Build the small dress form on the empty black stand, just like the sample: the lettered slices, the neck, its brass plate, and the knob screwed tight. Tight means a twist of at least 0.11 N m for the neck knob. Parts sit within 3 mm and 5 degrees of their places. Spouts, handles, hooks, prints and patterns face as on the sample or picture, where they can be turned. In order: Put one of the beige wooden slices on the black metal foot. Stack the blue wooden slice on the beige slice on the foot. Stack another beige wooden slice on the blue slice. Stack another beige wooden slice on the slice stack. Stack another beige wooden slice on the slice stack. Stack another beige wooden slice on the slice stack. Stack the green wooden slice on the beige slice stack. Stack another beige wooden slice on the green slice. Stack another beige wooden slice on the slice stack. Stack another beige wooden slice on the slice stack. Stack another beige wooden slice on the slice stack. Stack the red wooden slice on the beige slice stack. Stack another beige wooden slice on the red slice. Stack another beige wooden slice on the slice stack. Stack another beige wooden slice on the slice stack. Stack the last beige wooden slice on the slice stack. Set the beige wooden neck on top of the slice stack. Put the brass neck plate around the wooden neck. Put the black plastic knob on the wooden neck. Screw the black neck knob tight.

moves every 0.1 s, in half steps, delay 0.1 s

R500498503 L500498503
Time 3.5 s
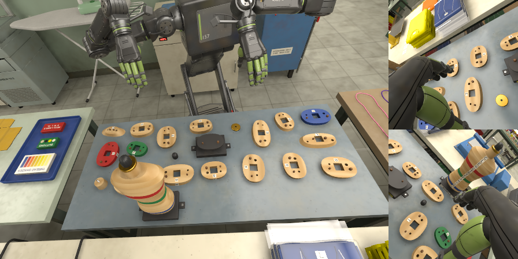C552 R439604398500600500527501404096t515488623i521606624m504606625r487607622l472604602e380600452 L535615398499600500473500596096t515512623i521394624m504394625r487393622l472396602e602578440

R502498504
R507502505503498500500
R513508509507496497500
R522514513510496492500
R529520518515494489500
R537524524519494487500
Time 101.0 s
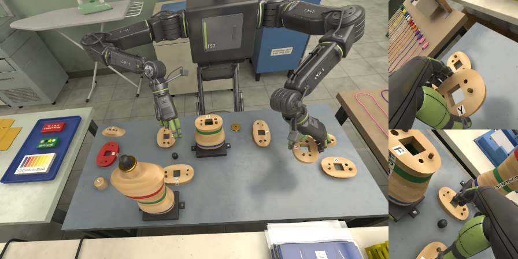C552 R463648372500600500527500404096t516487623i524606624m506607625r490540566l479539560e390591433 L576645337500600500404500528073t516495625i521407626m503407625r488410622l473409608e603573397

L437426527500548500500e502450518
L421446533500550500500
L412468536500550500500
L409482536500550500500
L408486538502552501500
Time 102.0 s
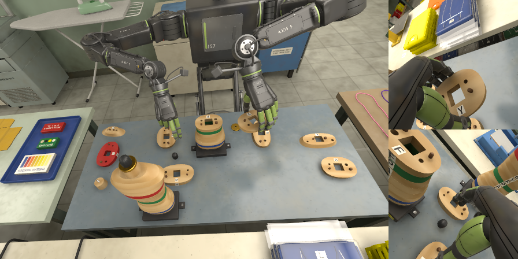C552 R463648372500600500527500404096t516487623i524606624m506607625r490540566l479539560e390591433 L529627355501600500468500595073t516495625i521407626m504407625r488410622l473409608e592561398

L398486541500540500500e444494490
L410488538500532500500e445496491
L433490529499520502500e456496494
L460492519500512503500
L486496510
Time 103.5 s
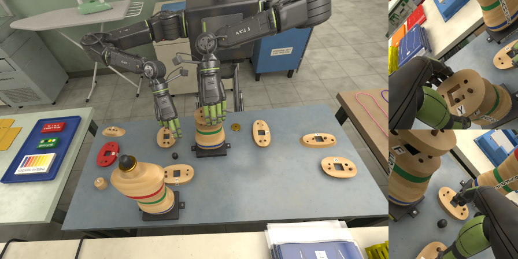C552 R463648372500600500527500404096t516487623i524606624m506607625r490540566l479539560e390591433 L498630365501600500498500600073t515495625i521407626m504407625r488410622l473409608e572563394

L498518503
L500514503
L503512502
L502514504
L500514503
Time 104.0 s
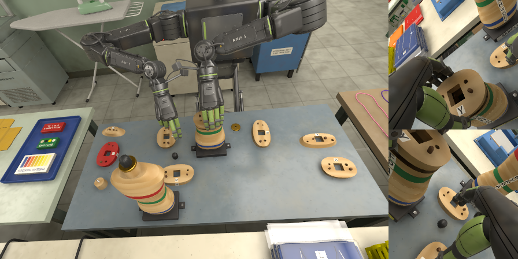C552 R463648372500600500527500404096t516487623i524606624m506607625r490540566l479539560e390591433 L497635365502600499499501600073t515495625i521407626m504407625r488410622l473409608e570566393

L500516503
L502520501e494506498
L503522502
hold
L502512501
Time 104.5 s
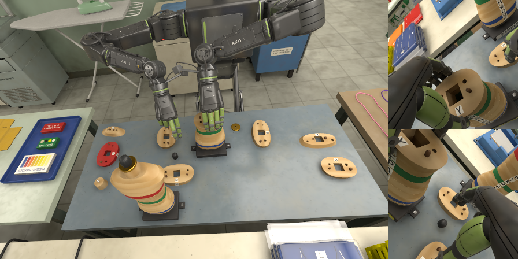C552 R463648372500600500527500404096t516487623i524606624m506607625r490540566l479539560e390591433 L497638365502600499499501600072t514494625i521407626m504408625r488410622l473409608e569567393

hold
hold
R502502501 L502502501t501483499i500509501m500506500r500503500
R502504501 L502496501500500500500t500501500i500501500m500501500r500500501
Lt500502500i500498500m500498500r500498500l500498500
Lt500503500i500496500m500496500r500495500l500496499
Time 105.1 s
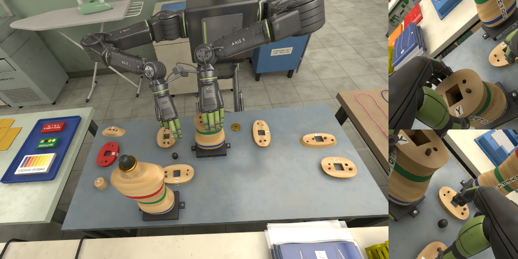C552 R463649372500600500527500404096t516487623i524606624m506607625r490540566l479539560e390591433 L497638365502600499499501600076t513497624i521406626m504407625r488409622l472409608e569567393

L502496504t501511500i500490499m500489500r500489499l500488494
Lt502514499i500491499m500490500r500490500l500490495
Lt502509499r500492500
L503494502i500499500r500496500l499496498
L503476502
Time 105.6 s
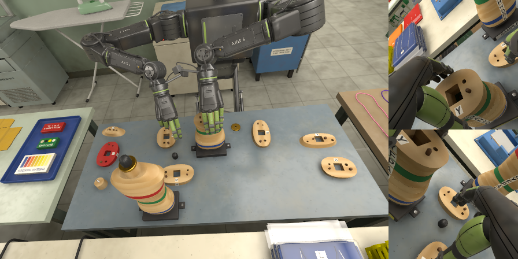C552 R463649372500600500527500404096t516487623i524606624m506607625r490540566l479539560e390591433 L497637365502600499499501600096t515510624i521397625m504396625r487396622l473399604e569567393

L506452502
L532434493
L565432484e565466519
L595452476500502500500e593476521
L615478471e609496522
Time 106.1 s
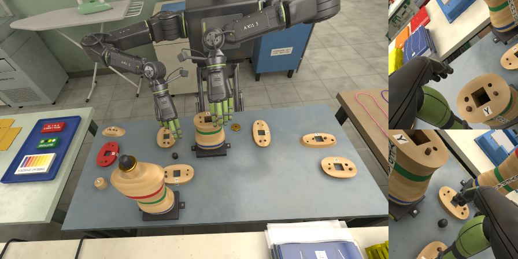C552 R463649372500600500527500404096t516487623i524606624m506607625r490540566l479539560e390592433 L509623361502600499499501600096t515510624i521396625m504396625r487396622l472397603e583560397

L623492466502502501500e614510526
L623498466502504501500e609518532
L621498467500504500500e605522539
L621498467500504500500e596524545
L621500467e589528547
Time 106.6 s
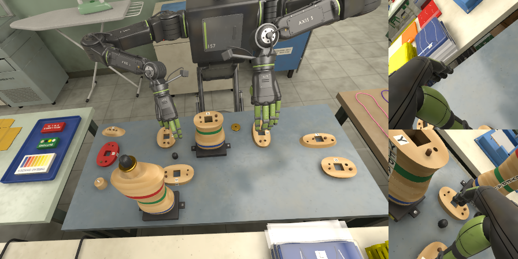C552 R463649372500600500527500404096t516487623i524606624m506607625r490540566l479539560e390592433 L543623352501600499503501600096t515510624i521396625m504396625r487396622l472397603e613564406

L622506468500502500500e582532550
L621518467500504500500e572534550
L617530469499504502500e562538548
R502498501 L609546469499504502500
L603560472500504500500
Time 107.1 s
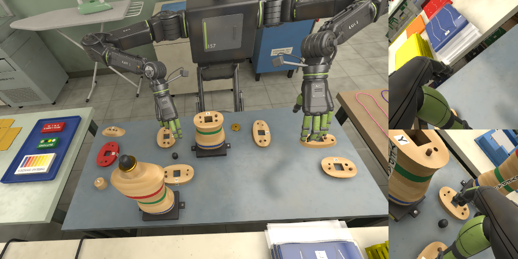C552 R463649372500600500527500404096t516487623i524606624m506607625r490540566l479539560e390592433 L575630343500600499506501600096t515510624i521396625m504396625r487396622l472397603e632575419

L597572473500504500500
L594578473
L592580474500502500500e517532517
L590578475500502500500
L588576476499502502500
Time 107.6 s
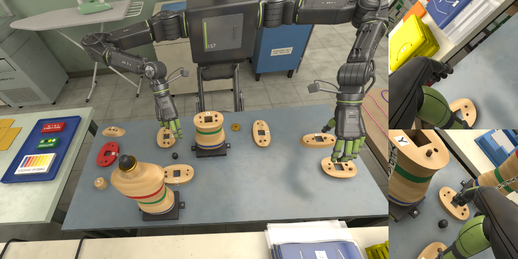C552 R463649372500600500527500404096t516487623i524606624m506607625r490540566l479539560e390592433 L598649336500600500509500600096t515510624i521396625m504396625r487396622l472397603e638584424

L584572478
L566556483498502499500
L542536488
L521516495
hold
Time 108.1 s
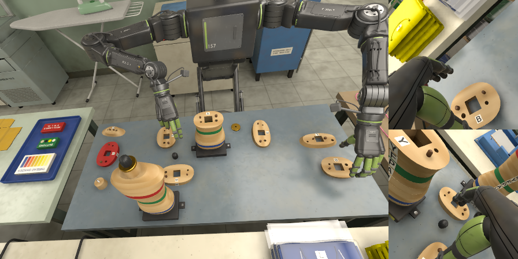C552 R464649372500600500527500404096t516487623i524606624m506607625r490540566l479539560e390592433 L617665331500600500511500599096t515510624i521396625m504396625r487396622l472397603e638592424

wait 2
L499498502
hold
R499500502 L496498502
R496500502 L496498502
hold
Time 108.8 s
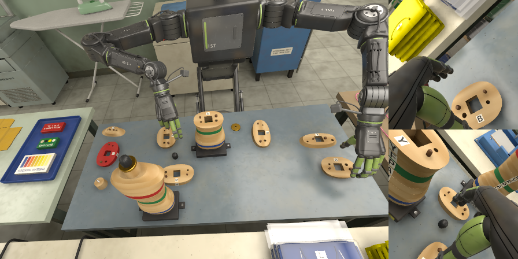C552 R463649372500600500527500404096t516487623i524606624m506607625r490540566l479539560e390592433 L616665331500600500511500599096t515510624i521396625m504396625r487396622l472397603e638592424

hold
hold
L501518506e496498495
L501538508499498502500e497510493
L501550508e496518492
